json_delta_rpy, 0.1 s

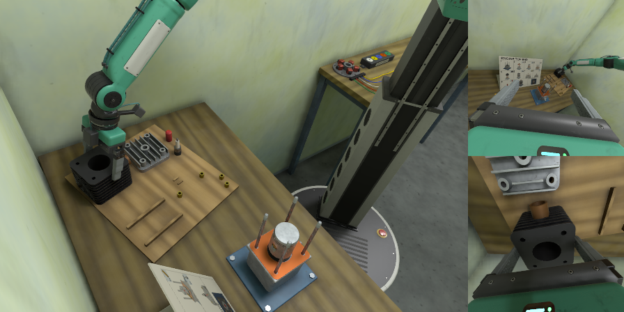R 426 -789 90, 24 -10 -97, 39 92 0, 110. L 557 100 521, 18 -92 -34, -91 -29 29, 110. Camera 889 -359 754, -68 -12 -72, -29 95 11

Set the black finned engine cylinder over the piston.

{"right": {"position": {"x": 0.4, "y": 0.2, "z": -0.8}}, "left": {"position": {"x": 0.0, "y": 0.1, "z": 0.0}}}
